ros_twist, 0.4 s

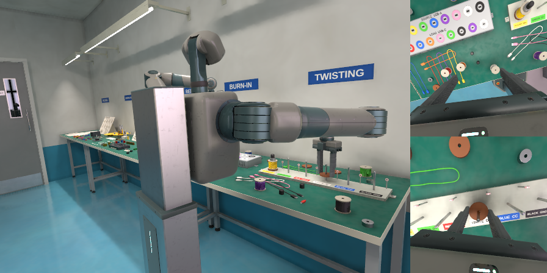R 698 -113 55, 0 0 -100, -18 -98 0, 55. L 430 448 283, 0 0 -100, 0 -100 0, 128. Base. Camera -416 -718 456, 55 82 -16, 82 -56 -6

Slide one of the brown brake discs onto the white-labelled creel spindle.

right_twist: {linear: {x: -0.001, y: 0.001, z: -0.025}, angular: {x: 0.00, y: 0.00, z: 0.00}}
right_gripper: {position: 0.045}
left_twist: {linear: {x: 0.000, y: 0.000, z: 0.000}, angular: {x: 0.00, y: 0.00, z: 0.00}}
left_gripper: {position: 0.128}
cmd_vel: {linear: {x: 0.000, y: 0.000}, angular: {z: 0.000}}
